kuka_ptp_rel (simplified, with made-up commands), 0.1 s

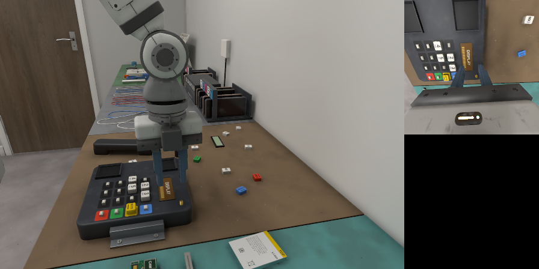R joints 14 28 121 0 31 -94, 493 -111 72, 0 0 -100, 98 -18 0, 32. Torso joints 488. Base. Camera 369 -506 339, 39 83 -40, 90 -43 0

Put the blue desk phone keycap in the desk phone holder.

PTP_REL {A1 -0.38, A2 2.22, A3 -4.53, A4 -0.03, A5 2.36, A6 -1.48}
